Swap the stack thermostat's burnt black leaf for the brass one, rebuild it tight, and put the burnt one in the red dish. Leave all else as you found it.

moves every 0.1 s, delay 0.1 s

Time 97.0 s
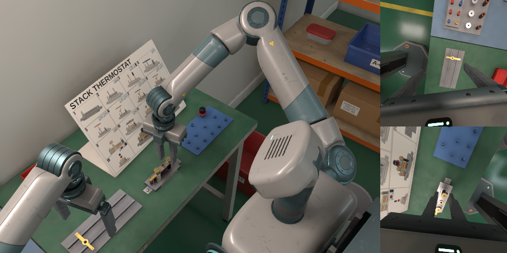C548 R478743428500600500590500456034e545637465 L431718357500600500406500535128e402667279

hold
hold
R503499501
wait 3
R502499500
R503499501500496500466
R503499501500477500500
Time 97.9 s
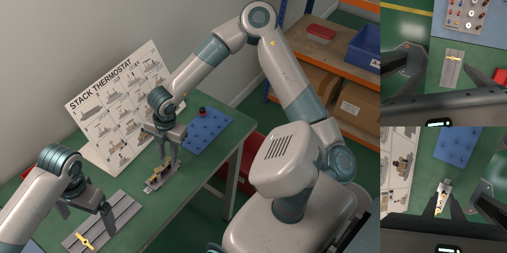C548 R479743428500600500590500456034e545637465 L431718357500600500406500535128e402667279

R503500500500454500500
R503500500500438500500
R503500500499432500500
R503500500499430500500e501525515
R503500500499430500500
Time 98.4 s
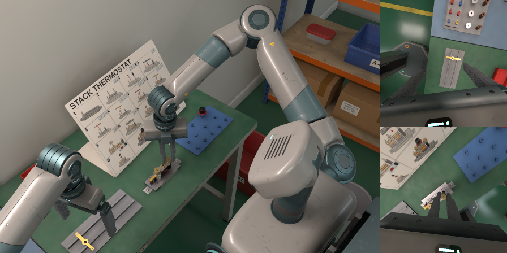C548 R478742428500600500598500518018e546644470 L431718357500600500406500535128e402667279

R503500500500430500500
R504500500500430499500
R504500500500430499500e498521509
R504500500500430499500e498520508
R504500501500431499500e498519508
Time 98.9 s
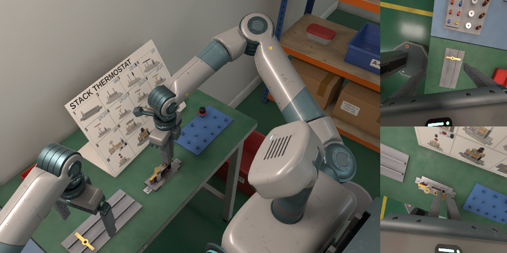C548 R478742428499600500522500598018e547654476 L431718357500600500406500535128e402667279

R504501501500430499500e498520508
R503501501500430499500e498519507
R503501501500430499500
R503501501500430499500
R503501500500430499500
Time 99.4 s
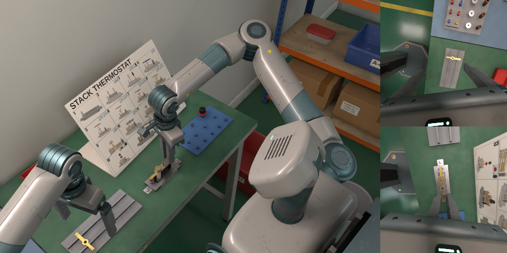C548 R479742428499600500433500574018e547660478 L431718357500600500406500535128e402667279

R503501500500430500500e498518505
R503501500500431499500
R503501500500431499500e497515503
R502501501500430499500
R502501501500430499500e498514503
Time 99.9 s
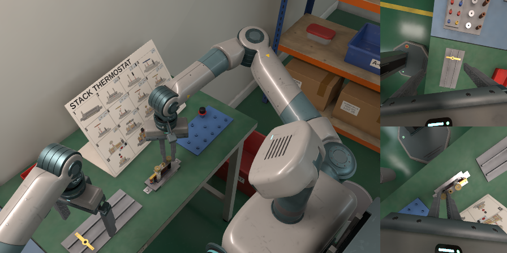C548 R479742428499600500402499479018e546668480 L431718357500600500406500535128e402667279

R502501501500430499500
R503501501500430499500
R502501500500430499500e497514502
R502500501500430500500
R502500500500434500500
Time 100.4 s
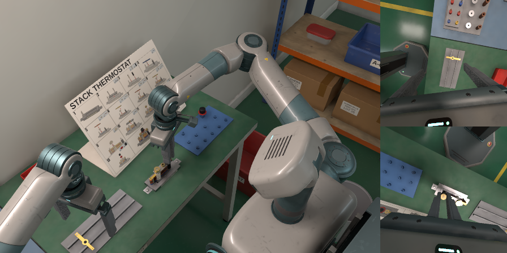C548 R479742428500600500481500402018e545674482 L431718357500600500406500535128e402667279

R502500500500454500500
R502500500500480500510
R502500500500516500500e500495499
R502500500500544500500
R501499500500562500500
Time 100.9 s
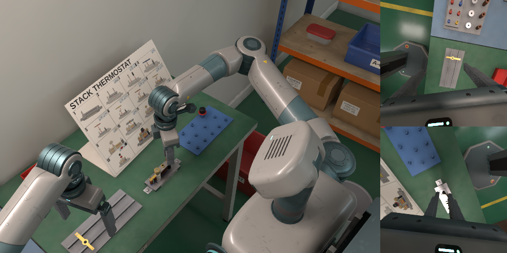C548 R479743428500600500525500403028e545676482 L431717357500600500406500535128e402667279

R501499499500567500500
R500499500500569500500e500488497
R501499500500569500500
R501499500500569500500
R502499500500569500500e500489497
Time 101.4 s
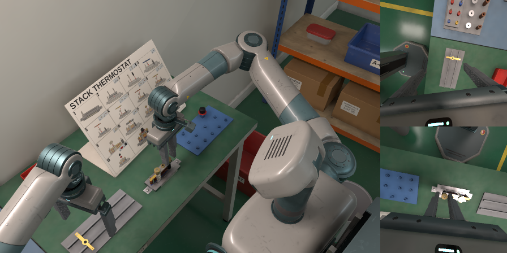C548 R479743428500600500426500433028e546670481 L431718357500600500406500535128e402667279

R502499500500569500500
R501499500500569500500e501486497
R501499500500569500500
R501499500500570500500
R502499500500571500500e501485495
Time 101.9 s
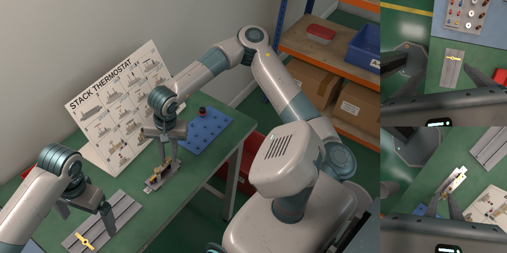C548 R479742428500600500402500521028e546665480 L431717357500600500406500535128e402667279

R501499500500572501500
R501499500501572501500
R502499499501572500500e500483493
R502499500500573500500
R501499500500573500500e499481491
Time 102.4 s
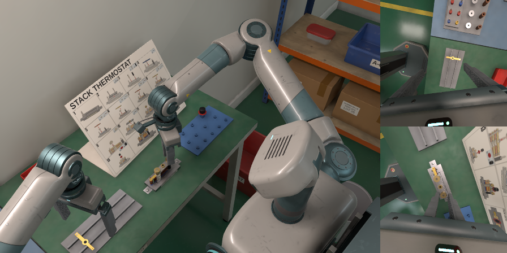C548 R479743428500600500484500599028e546656476 L431718357500600500406500535128e402667279

R501499500500572500500
R501499500500572500500
R501499500500572500500e499480489
R501499500501572500500
R501499500501572500500
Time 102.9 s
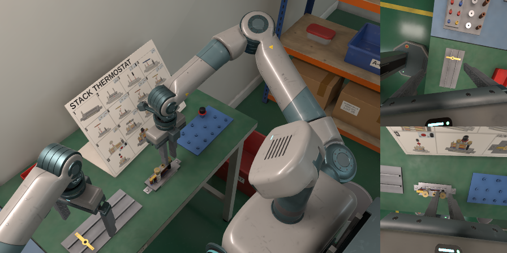C548 R479743428500600500581500558028e547647472 L431718357500600500406500535128e402667279

R501499499501572500500
R502499500500573500500e497477484
R502499500500573500500
R502499500500559500500
R501499500500535500500
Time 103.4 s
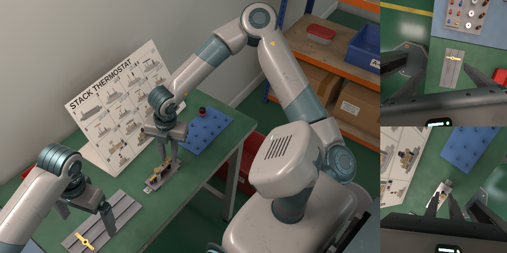C548 R479742428500600500589500454028e546636465 L431717357500600500406500535128e402667279

R501499500500514500500
hold
hold
hold
R502499500500476500482
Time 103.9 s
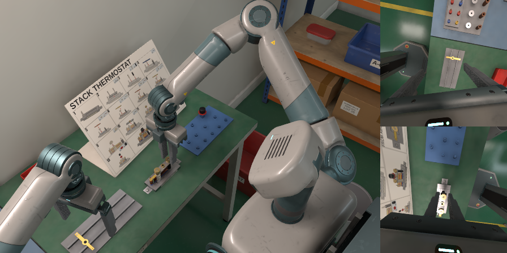C548 R479742428500600500578500437028e546635464 L431718357500600500406500535128e402667279

R502499500500451500500
R501500500500433500500
R502500500500429500500
R502500499499428500500e501525516
R503500499499428500500
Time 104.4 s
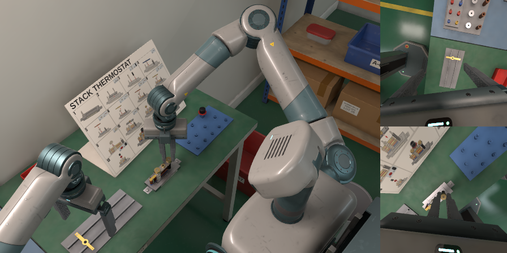C548 R479742428500600500598500521018e546644470 L431718357500600500406500535128e402667279

R503500500499427500500
R503500500500427500500
R503500500500428500500e499522511
R504501500500428500500
R504501501500428499500
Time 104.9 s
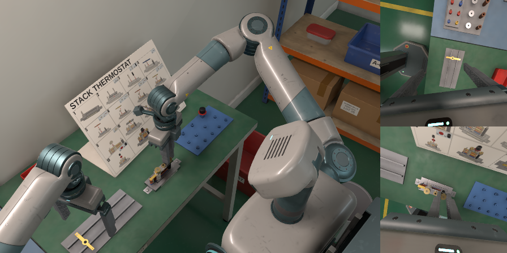C548 R478742428499600500526500597018e547654476 L431717357500600500406500535128e402667279

R504501501500427499500e499521508
R504501501500427499500e498521507
R503501501500427499500e498519506
R503501501500428499500
R503501501500428499500
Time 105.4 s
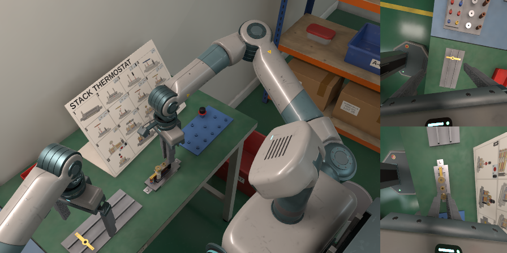C548 R479742428499600500425499566018e546662479 L431718357500600500406500535128e402667279

R503501501500429499500e498517505
R503501500500430499500
R502501500500431499500
R503501500500431499500e497516503
R502501501500431499500
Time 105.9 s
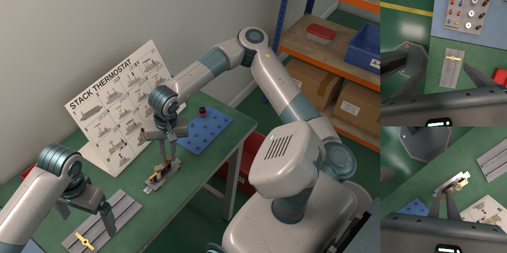C548 R479742428499600500406500467018e546669481 L431718357500600500406500535128e402667279

R502501501500431499500
R502501501500431499500e497513502
R502501500500431499500
R502501500500431500500
R502501500500431500500e498513502
